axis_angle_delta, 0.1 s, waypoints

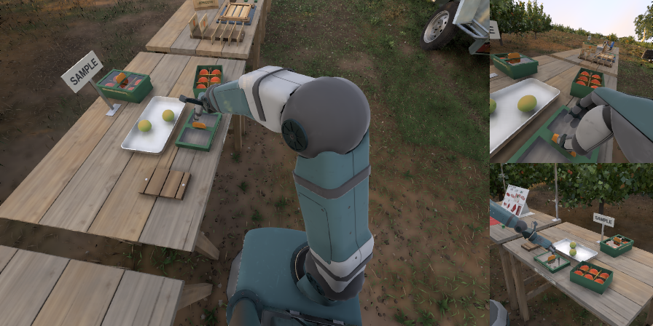R 511 467 89, -8 51 -86, 99 15 0, 23, tips 15 27 124, 21 65 126, 4 66 125. Base. Camera 8 185 594, 53 9 -84, 17 -98 0

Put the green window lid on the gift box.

position: 0.0 -0.1 -3.3; rotation: -0.77 0.09 0.64 0.3; gripper: 1.2; thumb: 0.0 0.5 0.0; index: 0.0 -0.8 0.0; middle: 0.0 -0.7 0.0
base: -0.1 0.0 0.1
